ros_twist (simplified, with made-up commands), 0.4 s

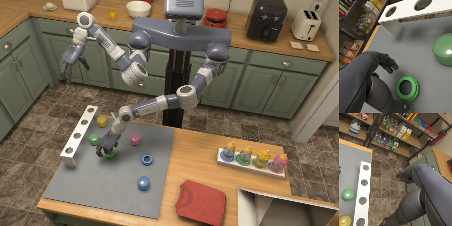R 400 -415 404, 0 0 -100, 91 -42 0, 96, tips 15 -12 123, 21 106 124, 4 106 125, -13 107 122, -28 104 102. L 549 -262 60, 0 0 -100, -77 64 0, 69, tips 16 -4 124, 24 -89 125, 6 -89 125, -10 -40 66, -21 -39 60. Base. Camera 1198 104 1113, -68 -7 -73, -17 98 7

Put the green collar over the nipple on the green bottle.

right_twist: {linear: {x: 0.000, y: 0.000, z: 0.000}, angular: {x: 0.00, y: 0.00, z: 0.00}}
right_gripper: {position: 0.096}
right_thumb: {thumb_x: 0.000, thumb_y: 0.000, thumb_z: 0.000}
right_index: {index_x: 0.000, index_y: 0.000, index_z: 0.000}
right_middle: {middle_x: 0.000, middle_y: 0.000, middle_z: 0.000}
right_ring: {ring_x: 0.000, ring_y: 0.000, ring_z: 0.000}
right_little: {little_x: 0.000, little_y: 0.000, little_z: 0.000}
left_twist: {linear: {x: -0.004, y: 0.001, z: -0.040}, angular: {x: 0.00, y: 0.00, z: 0.00}}
left_gripper: {position: 0.066}
left_thumb: {thumb_x: -0.001, thumb_y: -0.007, thumb_z: 0.000}
left_index: {index_x: 0.000, index_y: 0.006, index_z: 0.000}
left_middle: {middle_x: -0.001, middle_y: 0.005, middle_z: 0.001}
left_ring: {ring_x: 0.000, ring_y: 0.000, ring_z: 0.000}
left_little: {little_x: 0.000, little_y: 0.000, little_z: 0.000}
cmd_vel: {linear: {x: 0.000, y: 0.000}, angular: {z: 0.000}}
